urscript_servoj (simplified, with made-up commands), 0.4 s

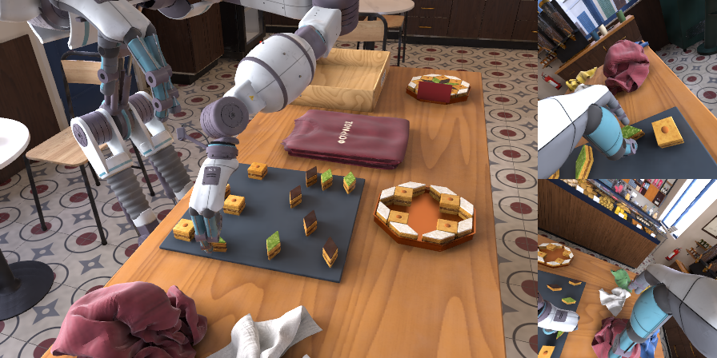R joints 25 109 11 127 -93 60 -134, 573 -391 406, 0 0 -100, 100 0 0, 119, tips 21 -14 152, 30 130 154, 6 130 155. L joints 108 10 -109 104 49 -44 53, 558 -270 39, 0 -1 -100, -48 88 -1, 19, tips 21 -31 154, 23 -86 155, 8 -55 93. Torso joints 477. Base. Camera 1122 -764 652, -53 65 -54, 79 61 -5
right: servoj([0.4388, 1.9063, 0.1933, 2.2214, -1.6150, 1.0536, -2.3432])
right: rq_move(0)
right: set_thumb([0.021, -0.014, 0.152])
right: set_index([0.030, 0.130, 0.154])
right: set_middle([0.006, 0.130, 0.155])
left: servoj([1.8817, 0.1739, -1.9099, 1.8191, 0.8495, -0.7723, 0.9219])
left: rq_move(215)
left: set_thumb([0.021, -0.031, 0.154])
left: set_index([0.023, -0.086, 0.155])
left: set_middle([0.008, -0.055, 0.093])
set_torso([0.477])
set_base([0.000, 0.000, 0.0000])

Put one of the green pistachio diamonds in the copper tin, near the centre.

left: servoj([1.8759, 0.1735, -1.9109, 1.8164, 0.8423, -0.7720, 0.9231])
left: rq_move(238)
left: set_thumb([0.021, -0.040, 0.154])
left: set_index([0.023, -0.081, 0.155])
left: set_middle([0.009, -0.054, 0.092])
set_base([0.000, 0.000, 0.0003])
